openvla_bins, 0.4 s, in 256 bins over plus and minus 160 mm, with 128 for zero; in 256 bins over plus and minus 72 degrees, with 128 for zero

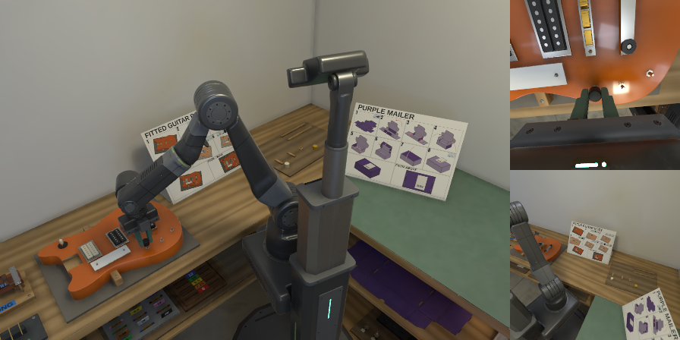R -355 228 1275, 4 81 59, 78 -39 48, 21. Base. Camera 1869, -4 -81 -59

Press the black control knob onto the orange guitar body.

128 130 129 128 128 128 0 128 128 128
